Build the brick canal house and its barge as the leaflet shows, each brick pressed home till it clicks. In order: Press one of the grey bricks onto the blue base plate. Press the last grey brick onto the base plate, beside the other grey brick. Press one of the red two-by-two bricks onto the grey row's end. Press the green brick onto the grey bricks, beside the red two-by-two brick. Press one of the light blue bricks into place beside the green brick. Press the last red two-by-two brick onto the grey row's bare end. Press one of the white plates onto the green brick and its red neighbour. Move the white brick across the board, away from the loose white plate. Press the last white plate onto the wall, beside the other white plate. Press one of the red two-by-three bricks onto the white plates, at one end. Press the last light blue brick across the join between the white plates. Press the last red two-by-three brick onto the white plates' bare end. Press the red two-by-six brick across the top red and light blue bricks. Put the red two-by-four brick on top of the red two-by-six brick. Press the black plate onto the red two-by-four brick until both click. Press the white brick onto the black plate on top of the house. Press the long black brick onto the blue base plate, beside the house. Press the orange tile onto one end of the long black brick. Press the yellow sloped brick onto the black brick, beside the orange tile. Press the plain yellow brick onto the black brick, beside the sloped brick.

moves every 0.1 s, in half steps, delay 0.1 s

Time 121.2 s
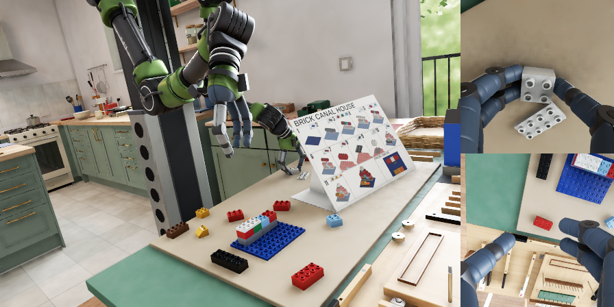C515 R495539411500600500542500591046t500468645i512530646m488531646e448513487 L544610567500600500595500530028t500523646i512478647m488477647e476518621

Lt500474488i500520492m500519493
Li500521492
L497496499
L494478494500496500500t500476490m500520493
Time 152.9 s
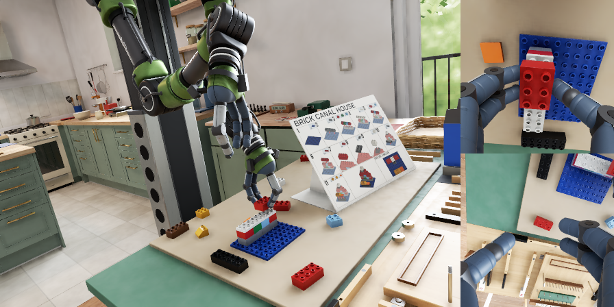C515 R495539410500600500542500591046t500468645i512530646m488531646e448513487 L507594462497600503570504428025t500521644i512478646m488478646e496513556

hold
hold
L499504504499502498500
L499510504501504497500
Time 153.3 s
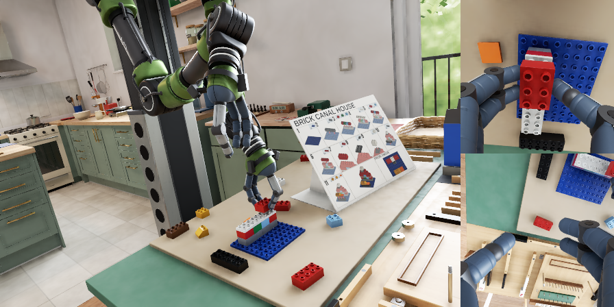C515 R495539411500600500542500591046t500468645i512530646m488531646e448513487 L507595462497600503570504429025t500521644i512478646m488478646e496513556

L499512504
L499508503
L499506503499500498500
hold
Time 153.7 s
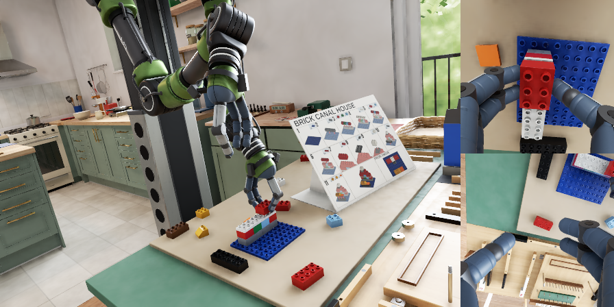C515 R495539410500600500542500591046t500468645i512530646m488531646e448513487 L507597462498600504569504427025t500521644i512478646m488478646e496513555

L500502500
L500504500t500478491i500520492
L500510500
L501520502
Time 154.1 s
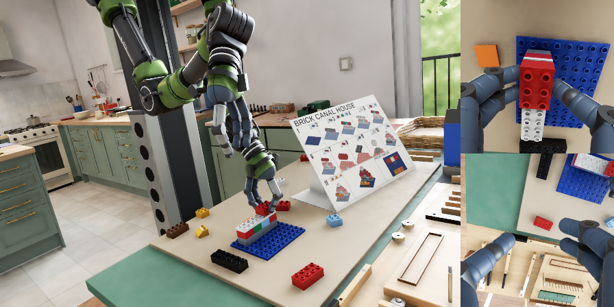C515 R495539411500600500542500591046t500468645i512530646m488531646e448513487 L507597462499600503569503428025t500520644i512478646m488478646e496513554

L501526502
L501530504
L499528504t500477490i500519494m500521493
L499524504
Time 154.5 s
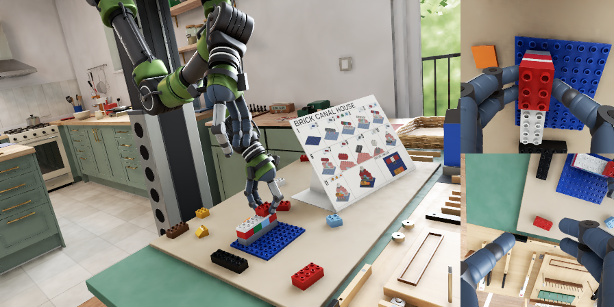C515 R495539411500600499542500591046t500468645i512530646m488531646e448513487 L507599461499600503569503427025t500519644i512477645m488477646e496512553

L499512504
L499500504
hold
L498500505
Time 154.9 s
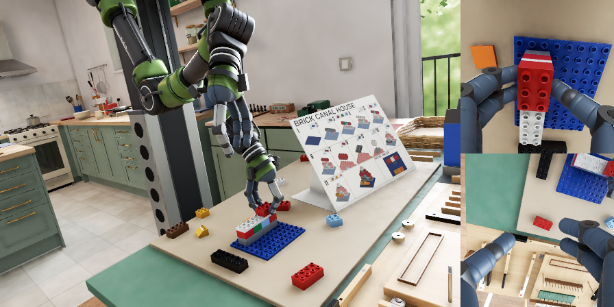C515 R495539411500600500542500591046t500468645i512530646m488531646e448513487 L507599461499600503569503428025t500519643i512476646m488477646e496512553

hold
hold
hold
Lt500483494i500515496m500517495
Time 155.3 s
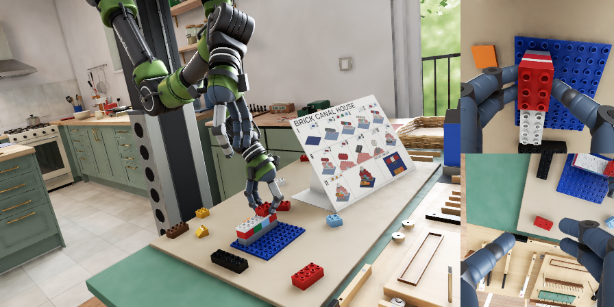C515 R495539410500600500542500591046t500468645i512530646m488531646e448513487 L507599461499600503569503428025t500519643i512477646m488477646e496512554

Lt500494498i500505499m500506499
Lt500501500i500499500m500499500
Lt500502500i500498500m500498500
Lt500503500i500497500m500497500
Lt500503500i500496500m500496500
Lt500508501i500495500m500494500
Lt500508501
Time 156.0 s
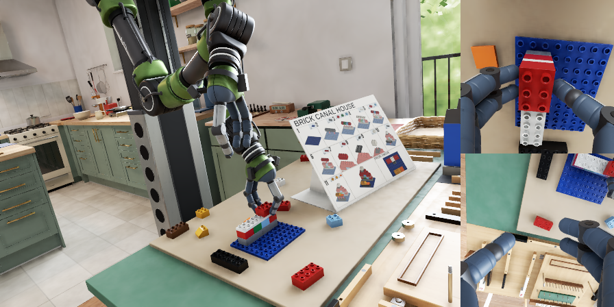C515 R495539410500600500542500591046t500468645i512530646m488531646e448513487 L507599462499600503569503428033t500523644i512473646m488474647e496512554

hold
Lt500503501
L501494502
L501470502498500501500
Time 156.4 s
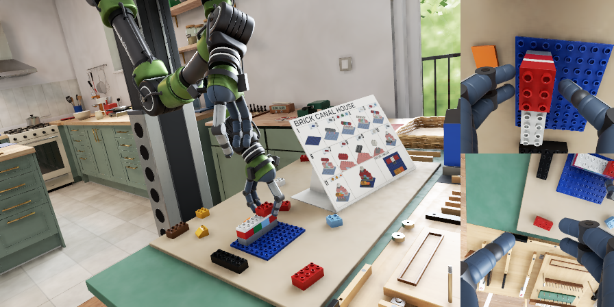C515 R495539410500600500542500591046t500468645i512530646m488531646e448513487 L507599462499600503569503428044t500531645i512470646m488469647e496512554

L501444504496500499500
L499424504495500498500
L499422504495500498500
L499444504
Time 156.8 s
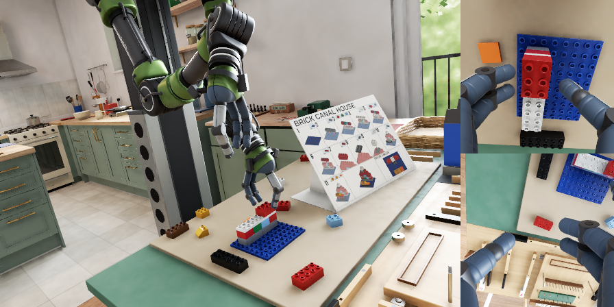C515 R495539410500600500542500591046t500468645i512530646m488531646e448513487 L507591462500600501569501428045t500532646i512470646m488469647e496514558

hold
hold
hold
hold
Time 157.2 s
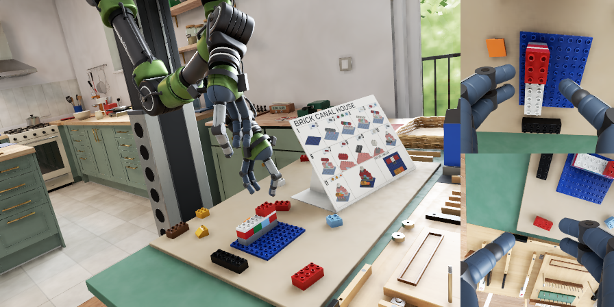C515 R495539410500600500542500591046t500468645i512530646m488531646e448513487 L507584462500600500569500428045t500532646i512470646m488469647e496515560

B503494500
B509485500
B515473501
B520463501
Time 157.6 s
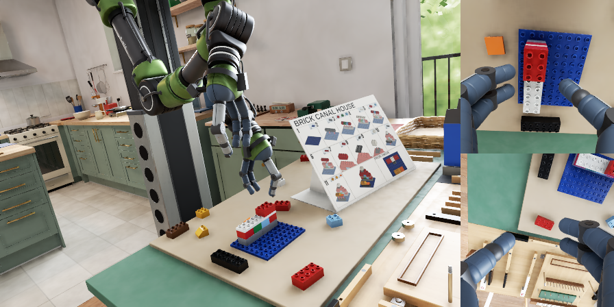C515 R495538409500600499542501591046t500468645i512530646m488531646e447513484 L507584460500600500569500428045t500532646i512470646m488469647e495515557

B525454500
B529448500
B531444501
B532443501
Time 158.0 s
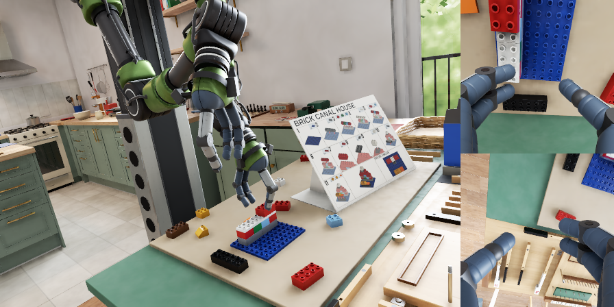C515 R489539387500600500541500591046t500468645i512530646m488531646e442513464 L501585439500600500569500428045t500532646i512470646m488469647e489515537

B531444501
B530447501
B527451501
B523458500
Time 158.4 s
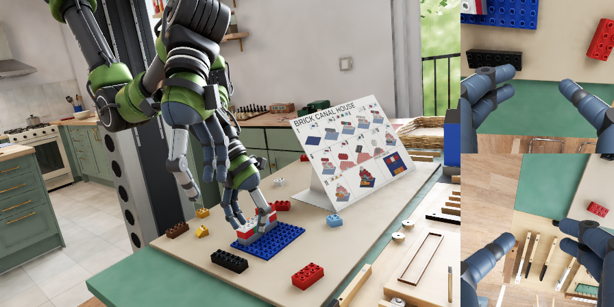C515 R483539361500600500541500591046t500468645i512530646m488531646e435513438 L495585412500600500569500428045t500532646i512470646m488469647e482515511

B518467500
L500496506 B513477500
B507488500
hold
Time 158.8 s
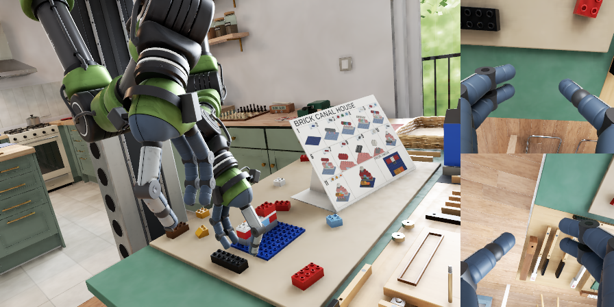C515 R478539344500600500541500591046t500468645i512530646m488531646e431513421 L490585395500600501569500428045t500532646i512470646m488469647e478516495

hold
hold
hold
hold
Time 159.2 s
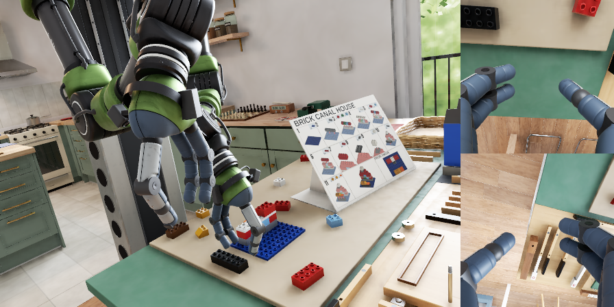C515 R479538345500600499541501591046t500468645i512530646m488531646e431513421 L490584396500600500569500428045t500532646i512470646m488469647e478515494

hold
hold
hold
hold
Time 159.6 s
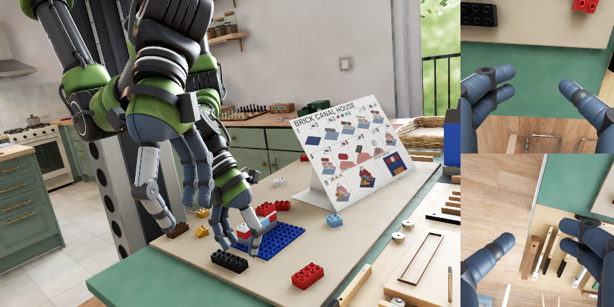C515 R478539343500600500541500591046t500468645i512530646m488531646e431513420 L490585395500600500569500428045t500532646i512470646m488469647e478515493

hold
hold
L504500505500498500500
L520502521500492500500
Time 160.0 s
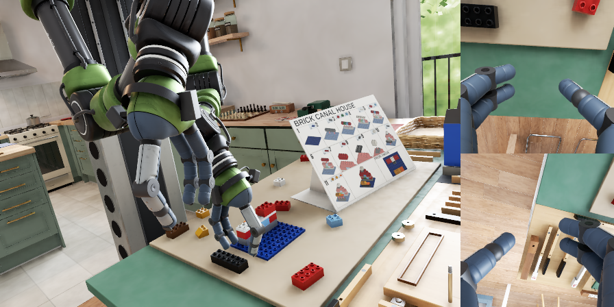C515 R478539344500600500541500591046t500468645i512530646m488531646e431513420 L490584395500600500569500428045t500532646i512470646m488469647e478515493

L542506542500482500500
L566510568500470500500
L585514585500462500500
L594516594500458500500
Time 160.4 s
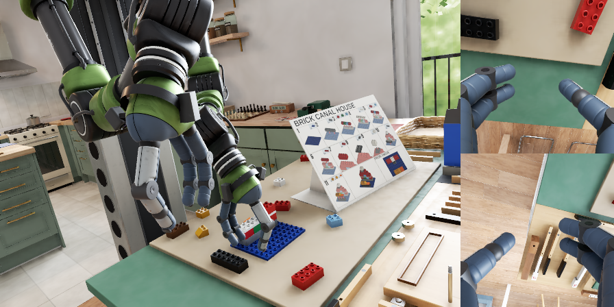C515 R478539344500600500541500591046t500468645i512530646m488531646e431513420 L496586401500600500576500435045t500532646i512470646m488469647e479517498

L599516595500456500500
L599516595499456498500
L597516595499456498500
L597518595499456498500
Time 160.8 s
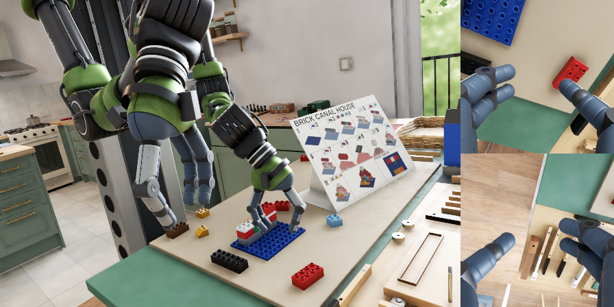C515 R478539344500600500541500591046t500468645i512530646m488531646e431513420 L513588417499600500590500457045t500532646i512470646m488469647e482520509

L597516595502456499500
L597518595502456499500
L597516595502458499500
L597518595502458499500
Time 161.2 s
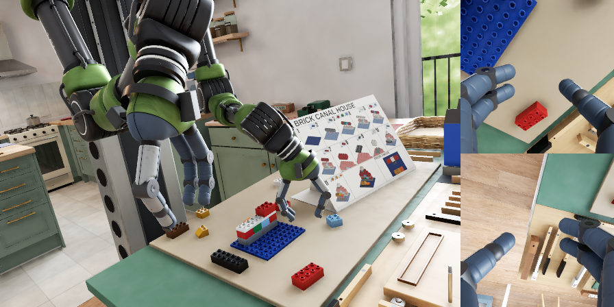C515 R478539344500600500541500591046t500468645i512530646m488531646e431513420 L530592434499600500598501482045t500532646i512470646m488469647e483522517

L596516593499458498500
L584514583499462498500
L566510568501470497500
L540506541502482499500
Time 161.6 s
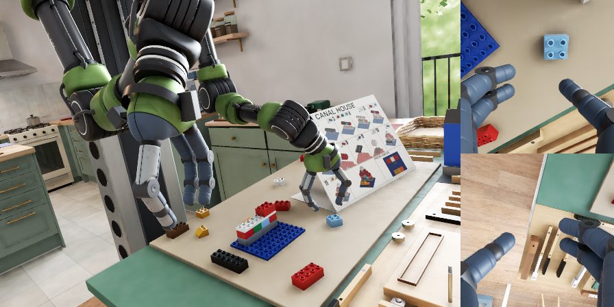C515 R479539344500600500541500591046t500468645i512530646m488531646e431513420 L547595450499600500600501507045t500532646i512470646m488469647e485522521

L517502519
hold
hold
hold
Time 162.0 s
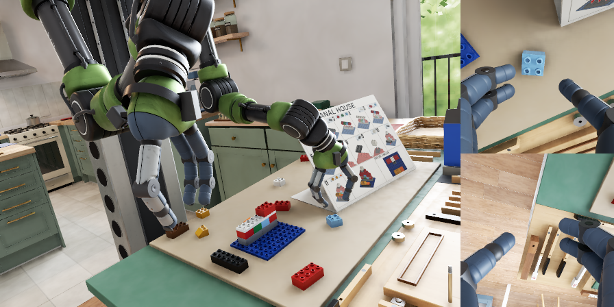C515 R479539344500600500541500591046t500468645i512530646m488531646e431513420 L553596455499600500599501515045t500532646i512470646m488469647e486522521

hold
hold
L498500501
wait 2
L498498501
hold
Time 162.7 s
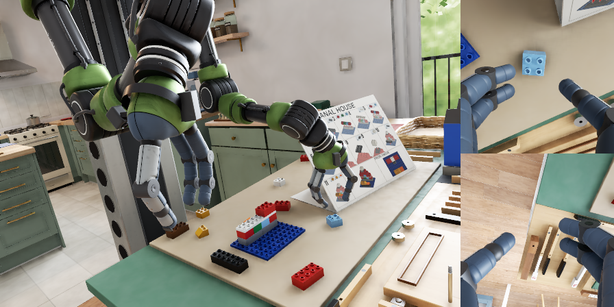C515 R479539344500600500541500591046t500468645i512530646m488531646e431513420 L552596454500600500599500515045t500532646i512470646m488469647e486522521

hold
L493532505499498498500
L489564506
L489580506
L493570505
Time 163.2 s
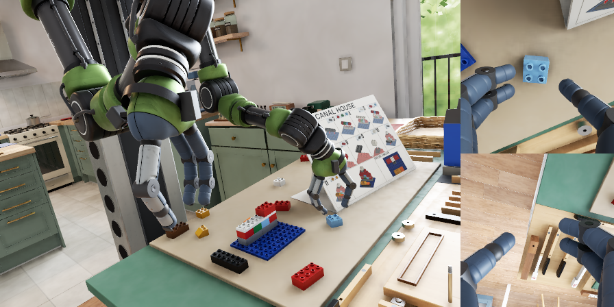C515 R478539344500600500541500591046t500468645i512530646m488531646e431513420 L551603455500600500599500516045t500532646i512470646m488469647e486522520

L496546501
hold
hold
hold
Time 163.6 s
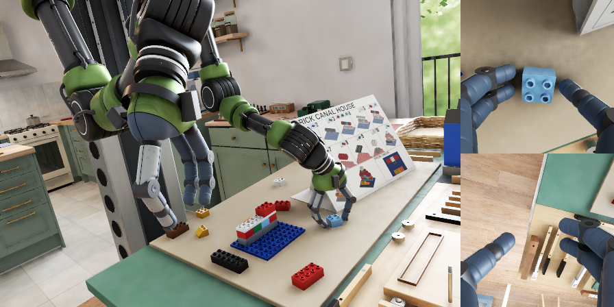C515 R479539344500600500541500591046t500468645i512530646m488531646e431513420 L551610455500600500599500516045t500532646i512470646m488469647e487522518

Lt500496500i500504500m500505500
Lt500495500
Lt500495500i500504500m500505500
Lt500495500i500504500m500505500
Lt500495500i500504500m500505500
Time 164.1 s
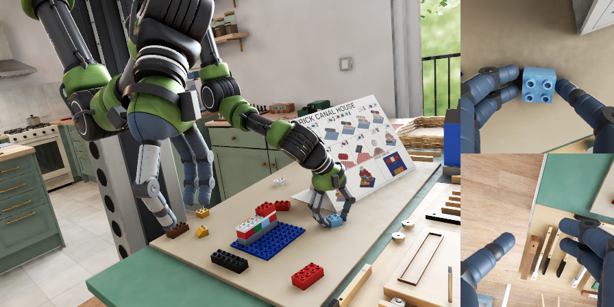C515 R478539344500600500541500591046t500468645i512530646m488531646e431513420 L551610455500600500599500516036t500527646i512473646m488474647e487522518

Lt500495500i500504500m500505500
Lt500495500i500504500m500505500
Lt500500499i500504501m500501500
Lt500494498i500503499m500505498
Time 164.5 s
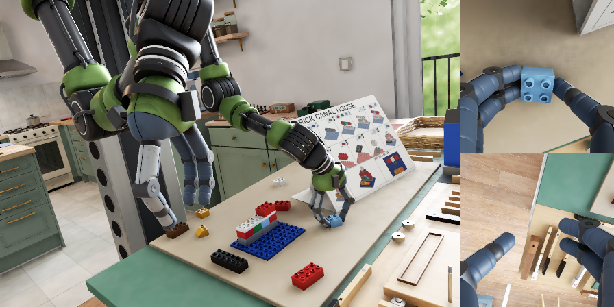C515 R479539344500600500541500591046t500468645i512530646m488531646e431513420 L551610455500600500599500516029t500523646i512477647m488477647e487522518

Lt500484494i500510497m500512496
Lt500476490i500517494m500519493
Lt500475489i500519493m500520493
hold
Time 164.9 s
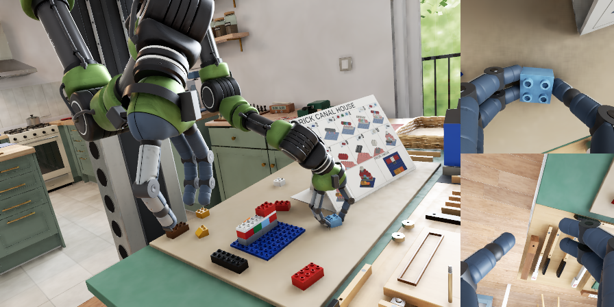C515 R479539344500600500541500591046t500468645i512530646m488531646e431513420 L551610455500600500599500516026t500521644i512478646m488478647e487522518

Lm500521492
L499494503
L501472502
L496444501
L482416502500508500500
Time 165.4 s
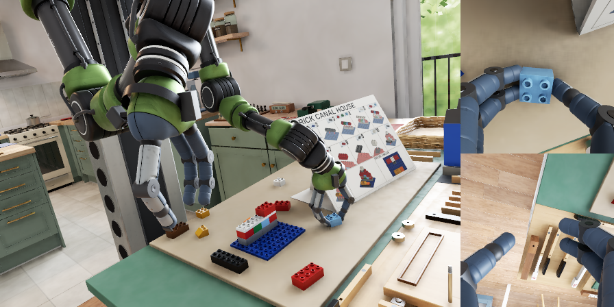C515 R479539344500600500541500591046t500468645i512530646m488531646e431513420 L551609455500600500599500516025t500520644i512478646m488478647e487522519

L460406501501520502500
L439424500501532502500
L423450499501540502500
L415472500501544502500
